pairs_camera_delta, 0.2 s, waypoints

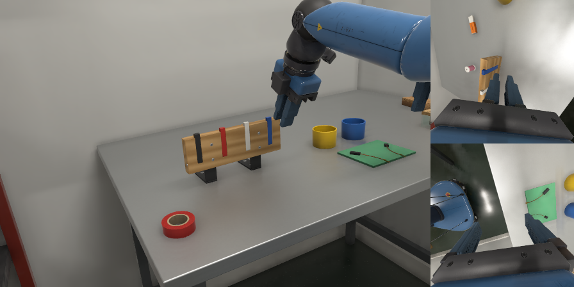R 448 -60 669, -5 92 39, -36 -38 85, 94. L 152 -58 751, -11 73 68, 42 65 -63, 16. Camera 353, -9 -94 -33

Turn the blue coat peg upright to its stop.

R: position x=+0 y=+0 z=-1 rotation rx=+0.1 ry=+0.0 rz=+0.0 | L: position x=+14 y=-19 z=-44 rotation rx=-0.1 ry=+0.0 rz=+0.0 grip=+40
